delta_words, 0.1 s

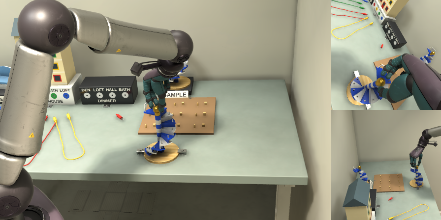R -72 583 1048, 1 100 0, -51 0 86, 25, tips 14 26 124, 24 67 126, 6 67 125, -10 40 66, -21 39 59. Base. Camera 1549, -4 50 87, 100 8 0

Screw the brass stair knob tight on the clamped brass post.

R left 1 down 1 near 1 ccw 31 close 1t500500500i500500500m500500500l501500499 B500500500
